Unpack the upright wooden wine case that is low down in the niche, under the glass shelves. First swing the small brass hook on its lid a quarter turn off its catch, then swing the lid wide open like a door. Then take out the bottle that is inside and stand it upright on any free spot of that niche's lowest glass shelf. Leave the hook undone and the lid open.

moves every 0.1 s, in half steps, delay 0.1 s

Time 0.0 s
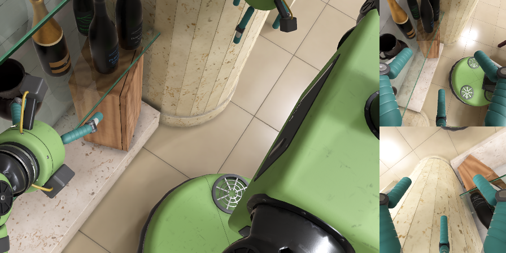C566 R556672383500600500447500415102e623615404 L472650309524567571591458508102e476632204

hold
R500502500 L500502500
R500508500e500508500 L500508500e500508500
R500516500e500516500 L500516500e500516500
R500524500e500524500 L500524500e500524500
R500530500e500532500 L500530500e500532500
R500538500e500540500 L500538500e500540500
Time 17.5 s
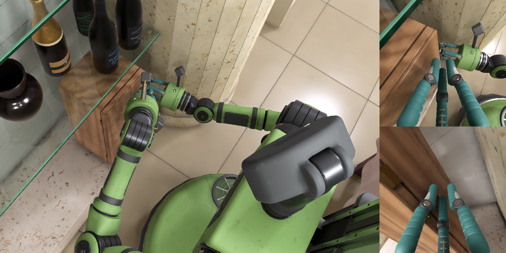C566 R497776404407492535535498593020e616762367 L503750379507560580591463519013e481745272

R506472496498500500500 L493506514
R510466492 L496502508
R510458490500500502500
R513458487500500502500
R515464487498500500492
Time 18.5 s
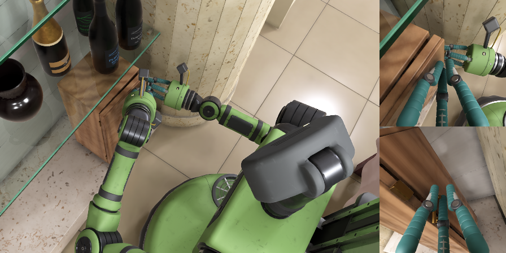C566 R500772401406502535535500594014e616768350 L502751381507560580591463519011e481744274

R502484500504500508500
R502484498504500508500
R500484498506500510500
R502484496511502519500e517470569
R506486494519500531500e514460595
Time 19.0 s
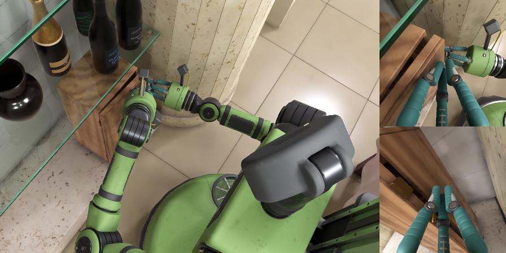C566 R500772400406498535535499594009e618766354 L502751381507560580591463519011e481744274

R514486495524500539500e500462590
R516486493526498541500e481480561
R514484493526500541500e467496533 L498500500
R514486493526500541500e457508516
R514488491526500541500
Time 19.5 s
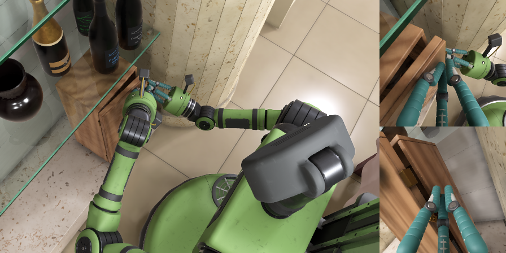C566 R502771399411467532537492593009e616761369 L502750381508560580591463519011e481744274

R514488491526500541500
R514490491526500541500
R514492491526500543500
R516496491526500543500
R519498489524502541500 L498500498
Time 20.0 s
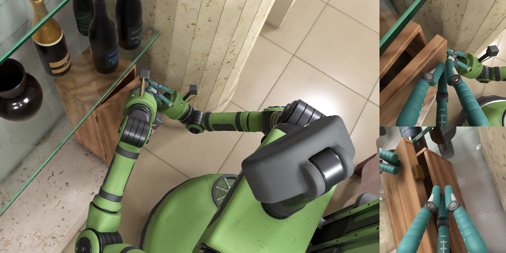C566 R504770397426436522540485591010e603764369 L502750381508560580591463519011e481744273

R527498479519506531500 L509492474
R535498468511512521500 L520482445
R546498456507516512500 L534472419
R548492446508518510500 L544466406
R547488440510518508500 L548466404
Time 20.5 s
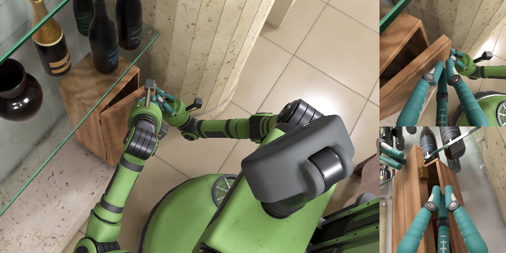C566 R511771391440422518549482585010e593767365 L507747371507560580591463519012e480746269

R543488436512516509500 L548466404
R535490439512512509500 L544472416
R526492447510510506500 L535478431500500500500
R515492467 L522486459
hold
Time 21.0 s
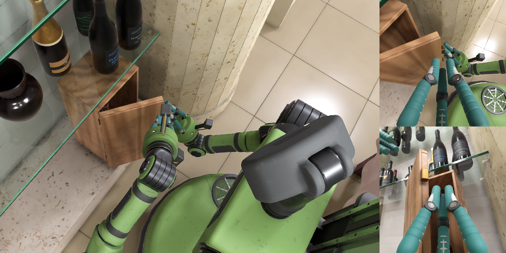C566 R520771378445419519560478577010e601769357 L516741353507559580591463520013e480748260

hold
L502500498
R500494502500500502500
hold
hold
R500494500
L502498498
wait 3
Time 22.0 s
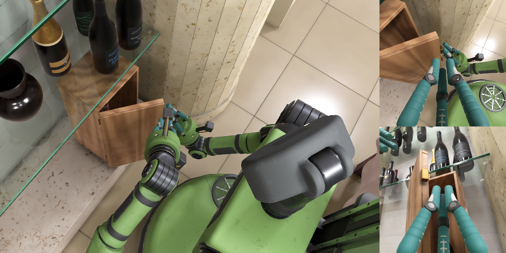C566 R520770377445418519560477576010e602770356 L517741351507559580591463520013e480748260

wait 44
R500494500
hold
hold
hold
hold
hold
hold
hold
hold
hold
hold
hold
hold
hold
hold
hold
hold
hold
hold
hold
hold
hold
hold
hold
hold
hold
hold
hold
hold
hold
hold
hold
hold
hold
hold
hold
hold
hold
hold
L500520504500502500500
L498542510500504500500
L497570514500508500500e510518460
L497580518500510500500
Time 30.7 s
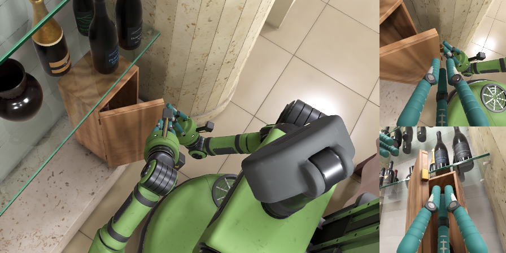C566 R520771377445418519560477576009e602770356 L517745352508560580591463518013e480749258

L497590518500510500500
R500494500500500502510 L495588520502510500500
R500494500500500502504 L495582520502508500500
R502496500 L493568522500508500500
L493548524
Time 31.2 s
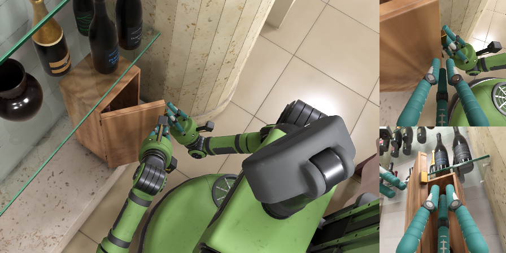C566 R520769377446418519561478576013e602769356 L516765357514559579592463511013e484754250

R504504502 L493528524500502500500
R502500500 L495512520
R502498500 L493504520
R500496496 L493500518
R502494492 L493500522
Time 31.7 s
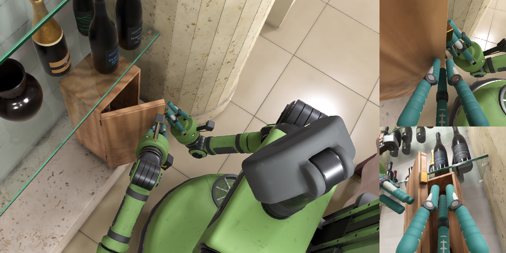C566 R521770378446418520561478576015e602769357 L514770361515559579592463510012e485755252

R503494488 L497502524
R503494488 L497502524
R503494488 L497500524
R503494486 L497500526
R505498484 L495500528
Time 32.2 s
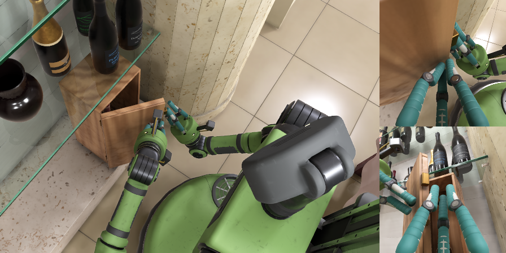C566 R521769378446418520562478576015e603769357 L513770364515560579592463510012e485754254

L495500528
R505504482 L495500526
L495500524
R505506484
hold
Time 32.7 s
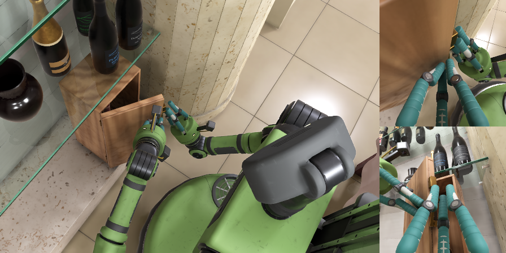C566 R521768377446418520562478575015e603769356 L512770367516560579592463510012e484754257

hold
R502504492 L500500506
R502502498 L502498496
R510502506 L503492480e493498482
R519502515502498498500 L504484460
R523502517504496490500 L507482438
